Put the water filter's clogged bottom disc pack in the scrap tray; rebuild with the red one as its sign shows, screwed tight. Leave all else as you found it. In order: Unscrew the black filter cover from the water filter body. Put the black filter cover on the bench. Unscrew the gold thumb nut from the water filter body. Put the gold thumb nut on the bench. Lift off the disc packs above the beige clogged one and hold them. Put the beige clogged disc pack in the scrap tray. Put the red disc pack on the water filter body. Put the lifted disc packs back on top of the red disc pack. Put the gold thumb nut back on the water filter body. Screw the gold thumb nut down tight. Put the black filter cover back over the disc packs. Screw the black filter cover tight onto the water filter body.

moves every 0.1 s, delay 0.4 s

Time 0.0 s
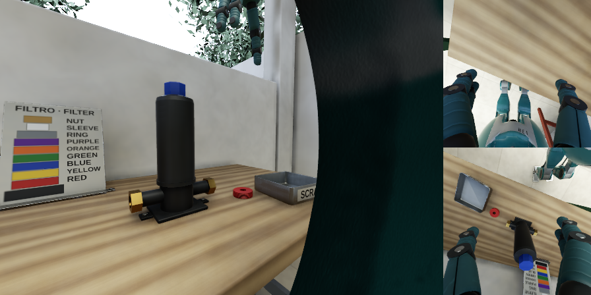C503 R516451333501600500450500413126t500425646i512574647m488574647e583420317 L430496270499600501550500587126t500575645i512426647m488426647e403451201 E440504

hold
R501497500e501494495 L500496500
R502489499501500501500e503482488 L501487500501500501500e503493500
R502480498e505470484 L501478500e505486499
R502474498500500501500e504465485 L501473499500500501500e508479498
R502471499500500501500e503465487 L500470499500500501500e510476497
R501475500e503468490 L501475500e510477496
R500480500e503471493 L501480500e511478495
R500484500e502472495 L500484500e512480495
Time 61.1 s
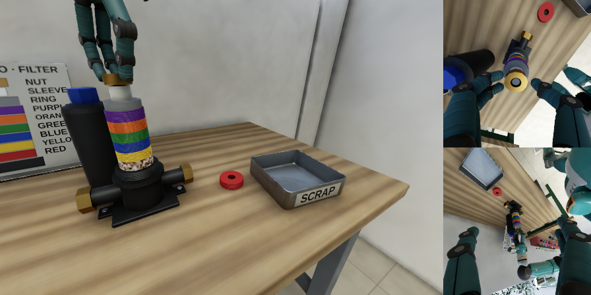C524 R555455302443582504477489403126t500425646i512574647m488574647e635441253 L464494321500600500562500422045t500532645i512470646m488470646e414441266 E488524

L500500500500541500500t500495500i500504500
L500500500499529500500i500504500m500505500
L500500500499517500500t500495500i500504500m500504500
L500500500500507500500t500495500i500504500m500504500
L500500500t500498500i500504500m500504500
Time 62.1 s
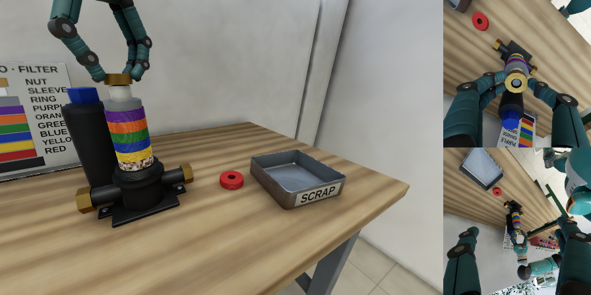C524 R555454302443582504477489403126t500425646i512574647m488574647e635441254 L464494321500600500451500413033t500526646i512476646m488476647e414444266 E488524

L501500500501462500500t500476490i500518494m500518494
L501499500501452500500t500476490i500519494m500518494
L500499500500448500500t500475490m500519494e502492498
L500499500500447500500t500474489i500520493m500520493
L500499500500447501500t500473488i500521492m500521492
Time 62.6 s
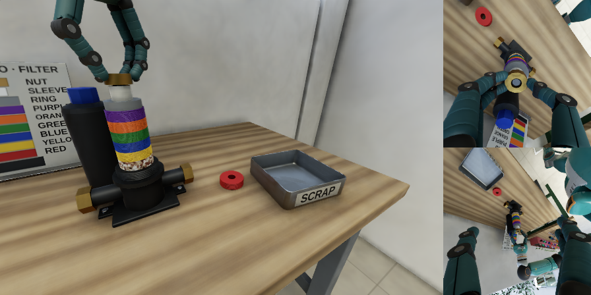C524 R555454302443582504477489403126t500425646i512574647m488574647e635441254 L464494321500600500474500404029t500524645i512478646m488478646e414443266 E488524

L500499500500447500500i500522492
L500499500500447500500t500471487i500523491m500523491
L500499499500447500500t500471486i500524491e502491498
L500499499500448501500t500469485i500525490m500525490
L500500499500448501500
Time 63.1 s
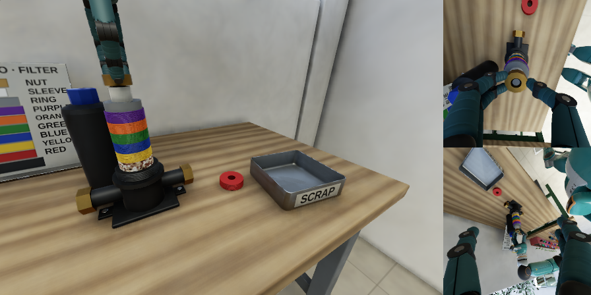C524 R555455302443582504477489403126t500425646i512574647m488574647e635442253 L464494321500600500566500425028t500523645i512477646m488477646e414440265 E488524

L500499498500447500500
L500499498500447500500
L500499498499447500500e503491498
L500499498499447500500
L500499497500448501500
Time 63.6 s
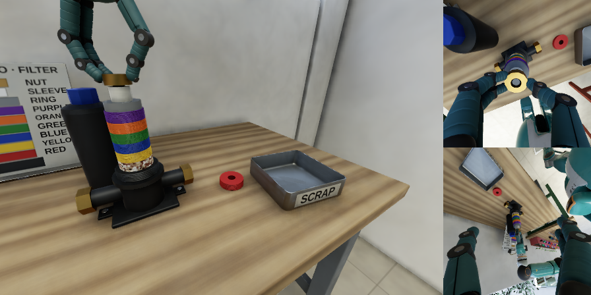C524 R555455302443582504477489403126t500425646i512574647m488574647e635442253 L464494321500600501599500515028t500523645i512477646m488478646e415436264 E488524

L501499497500448501500
L501499497500447500500
L501499497500447500500e504489497
L502499497500447500500
L502499497499447500500
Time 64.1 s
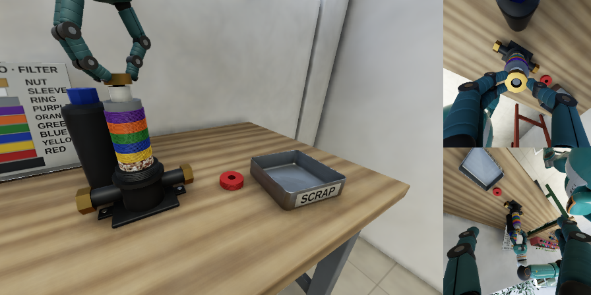C524 R555455302443582504477489403126t500425646i512574647m488574647e635441253 L464494321500600500541500591028t500523645i512478646m488478646e417432263 E488524

L502499498499448500500
L502499498500448500500
L503499498500447500500
L503499498500447500500e509487497
L503499498500448500500
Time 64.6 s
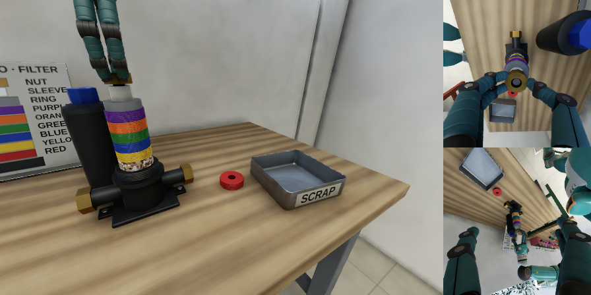C524 R555455302443582504477489403126t500425646i512574647m488574647e635441253 L464494321500600500444500583028t500523645i512478646m488478646e419427262 E488524

L503499499500448500500
L503499499500447500500
L502499499500451500500
L502499500500470500500
L502500500500489500500
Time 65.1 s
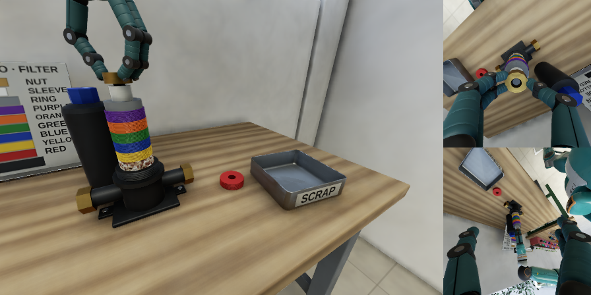C524 R555455302443582504477489403126t500425646i512574647m488574647e635441253 L464494321500600500400500498028t500523645i512478646m488478646e423421260 E488524

L502499500500498500500
hold
L502500500500499500500
L502499500500489500500
L502499500500479500500
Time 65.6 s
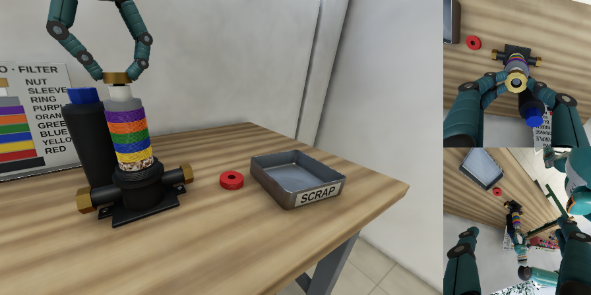C524 R555455302443582504477489403126t500425646i512574647m488574647e635441254 L464494321500600500418500443028t500523645i512478646m488478646e425419259 E488524

L502499500500484500500
hold
hold
L502499500500501500500t500476490i500519493m500519493
L502499500500502500500t500492497i500507498m500507498
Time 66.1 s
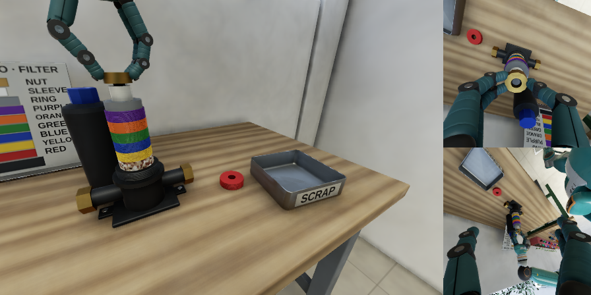C524 R555455302443582504477489403126t500425646i512574647m488574647e635441254 L464494320500600500430500428028t500523645i512478646m488478646e426418259 E488524

Lt500501500i500499500m500499500
L501500500500504500500t500502500i500498500m500498500
L501500499500514500500t500502500i500496500m500496500
L501500499500526500500t500502500i500496500m500496500
L500500500500538500500t500505500i500494500m500493500
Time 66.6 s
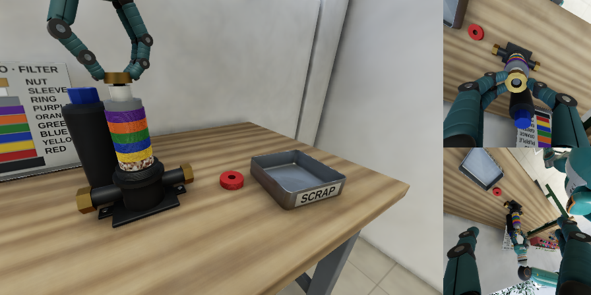C524 R555455302443582504477489403126t500425646i512574647m488574647e635441253 L464494321500600500431500428030t500525645i512478646m488478646e426418259 E488524

L499500501500547500500e494508503
L499501500499552500500t500503500m500497500
L500500500500553500500
L500500500500552500500
L500500500500552500500
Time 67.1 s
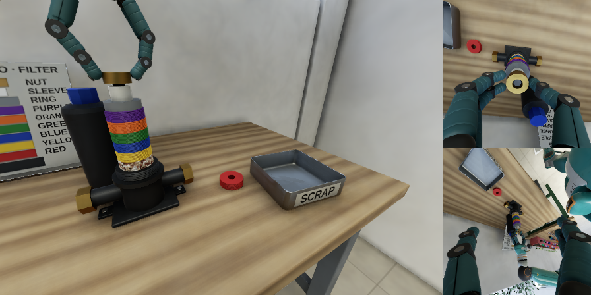C524 R555455302443582504477489403126t500425646i512574647m488574647e635441254 L465494320500600500406500466041t500530645i512472646m488471646e423421260 E488524

L500500500500552500500
L500500500499552499500e496507502
L500500500499552499500
L500501500500552500500
L500500500501552500500
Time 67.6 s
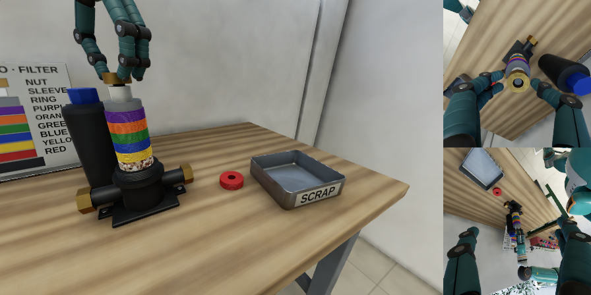C524 R555455302443582504477489403126t500425646i512574647m488574647e635441254 L464494321500600500421500561044t500531645i512470646m488469646e419426262 E488524

L500500500500552499500
L500500500500552500500
L500500500500553500500
L500500500500553500500e498506501
L500500500500552499500
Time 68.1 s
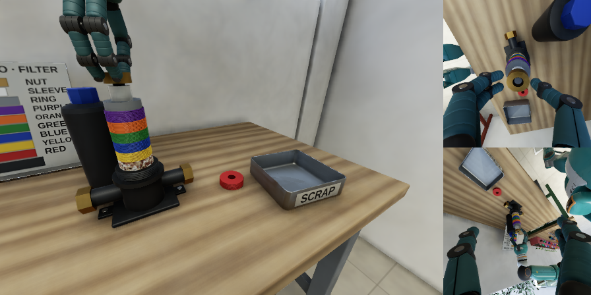C524 R555455302443582504477489403126t500425646i512574647m488574647e635441254 L464494321500600500508500600044t500531645i512470646m488469646e417431263 E488524

L500499500500552499500
L500501500499552500500
L500500500500552500500
L500500500500553500500
L500500500500553499500e499504501
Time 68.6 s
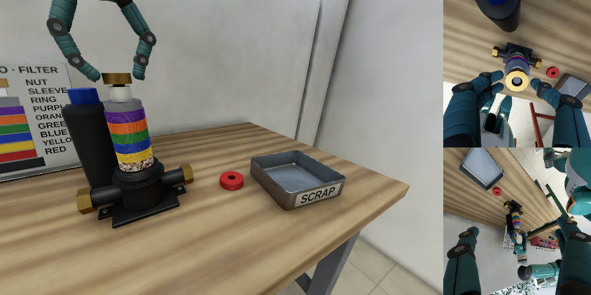C524 R555455302443582504477489403126t500425646i512574647m488574647e635442253 L464494320500600500588500547044t500531645i512470646m488469646e415436264 E488524

L500500500500552499500
L500500500500552500500
L500501500500552500500
L500500500500552500500
L500500500500553500500
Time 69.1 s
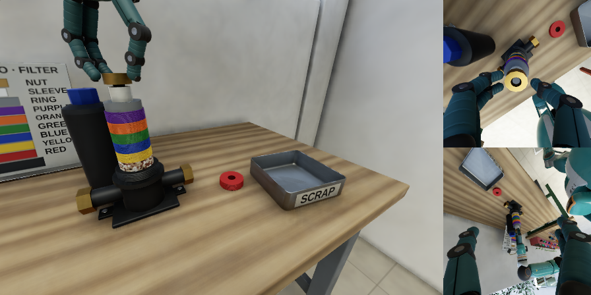C524 R555455302443582504477489403126t500425646i512574647m488574647e635442253 L464494321500600500587500451044t500531645i512470646m488469646e415439265 E488524

L500500500500553499500
L500500500499550499500t500496500i500504500m500504500e500503501
L500500500500541500500m500505500
L501500500500530500500t500495500i500504500
L500500500500517500500t500495500i500504500m500505500
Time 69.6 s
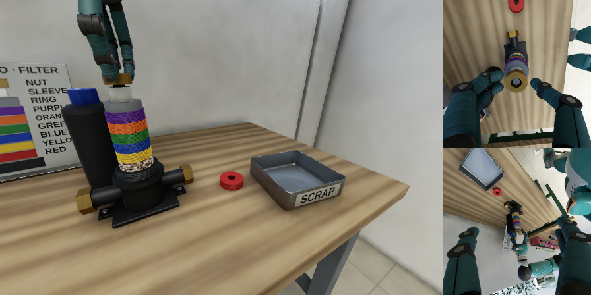C524 R555455302443582504477489403126t500425646i512574647m488574647e635442253 L464494321500600501507501400044t500531645i512470646m488469646e414444266 E488524

L500500500500506500500t500496500i500504500m500505500
L500500500500502500500t500501500i500504500
Lt500501500i500504500m500499500
L500500501500501500500i500504500m500499500
L500500500500499500500i500504500
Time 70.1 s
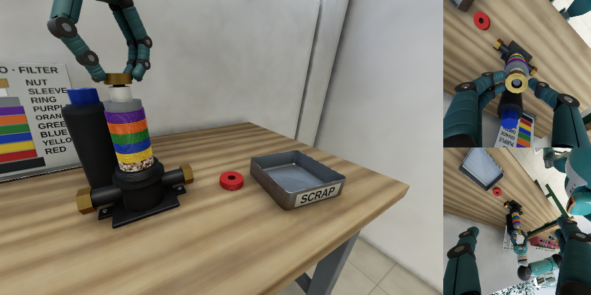C524 R555455302443582504477489403126t500425646i512574647m488574647e635442253 L464494321500600500451500413034t500526645i512475646m488475646e414444266 E488524

L500500500500489500500t500499500i500499500m500501500
L499500500500476500500t500489497i500506498m500508498
L499500500500462501500t500484495i500511497m500513497
L500500500500452501500t500484494i500512496m500513496
L500500500500448500500t500482493i500514495m500516495
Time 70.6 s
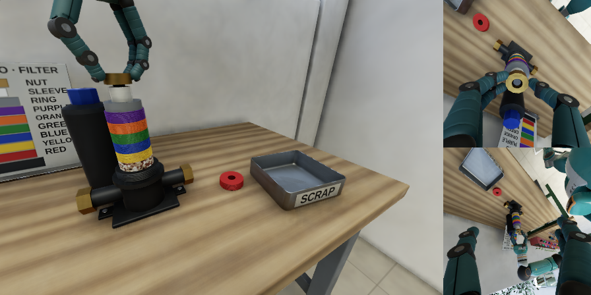C524 R555455302443582504477489403126t500425646i512574647m488574647e635442253 L464494321500600500452500412033t500527646i512479647m488475647e414444266 E488524

L499499500500447500500t500479492i500516494m500518494e500491498
L499499499500447501500i500517494
L499499499500447501500t500476490i500519493m500521493
L499499499500447500500t500473488i500521492m500523491
L499499498500448500500t500471486i500523490m500525490
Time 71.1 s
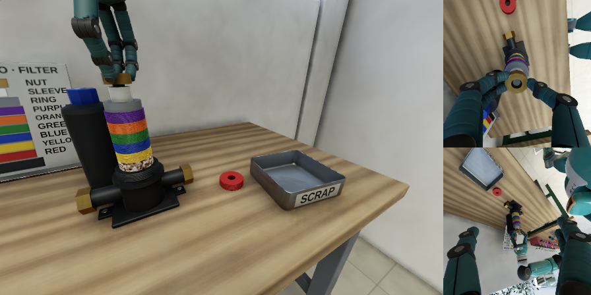C524 R555455302443582504477489403126t500425646i512574647m488574647e635442253 L464494321500600500531500405028t500524645i512480646m488477646e414441266 E488524

L499499498500447500500
L500499498500447501500e503490497
L500499498500447501500
L500499497500447500500
L500499497500447500500
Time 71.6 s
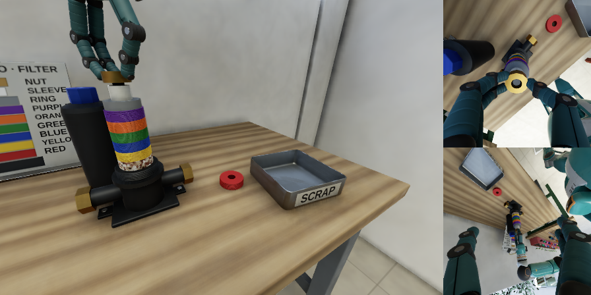C524 R555454302443582504477489403126t500425646i512574647m488574647e635441253 L464494321500600500597500475027t500523644i512480646m488477646e415438265 E488524

L501499497499448500500
L501499497499448500500e504490497
L501499497500448500500
L502499498500447501500
L502499498500447500500
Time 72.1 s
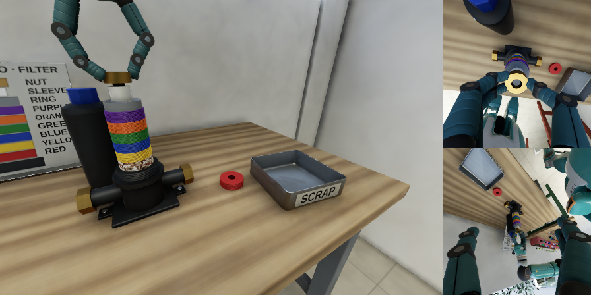C524 R555455302443582504477489403126t500425646i512574647m488574647e635441253 L464494321500600500573500569027t500523644i512480646m488477646e416434264 E488524

L502499498500448500500
L502499499500448500500
L502499499500447500500e507488498
L502499499500447500500
L502499500500447500500
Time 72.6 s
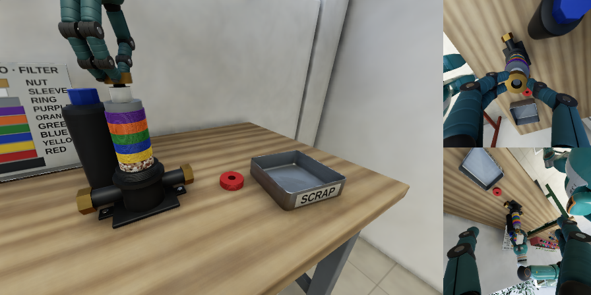C524 R555455302443582504477489403126t500425646i512574647m488574647e635442253 L464494321500600500481500598027t500523644i512480646m488477646e418430262 E488524

L502499500500447501500
L502499501500448501500
L501499501500447500500
L501499501501447500500
L501499501501451501500e510488497
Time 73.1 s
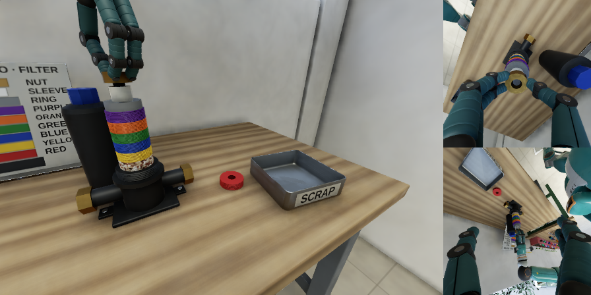C524 R555455302443582504477489403126t500425646i512574647m488574647e635441254 L464494321500600500407500537027t500523644i512480646m488477646e421424261 E488524

L500499501500470500500
L500499501500489500500
hold
hold
L500499501500489500500
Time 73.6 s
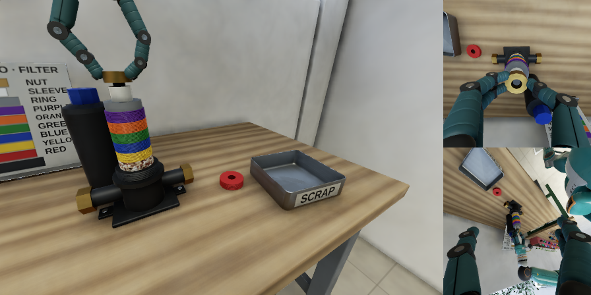C524 R555455302443582504477489403126t500425646i512574647m488574647e635441254 L464493320500600500415500447027t500523644i512480646m488477646e425419260 E488524

L499499501500478500500
L499499501500484500500
hold
hold
Lt500478491i500517494m500519493
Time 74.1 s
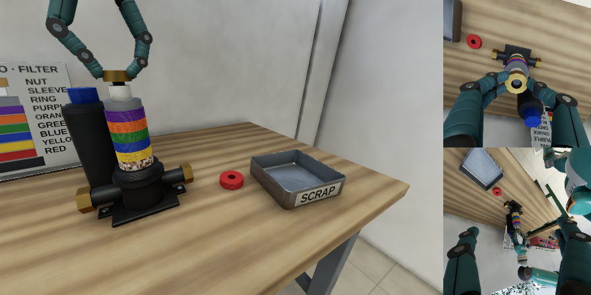C524 R555454302443582504477489403126t500425646i512574647m488574647e635441254 L464493320500600500425500434027t500523644i512480646m488477646e425418259 E488524

L499499501500501501500t500492498i500506498m500507498
L499499501500502501500t500501500i500499500m500499500
L499500501500504500500t500502500i500498500m500498500
L499500501500514500500t500503500i500497500m500497500
L499500501500526500500t500503500i500496500m500496500
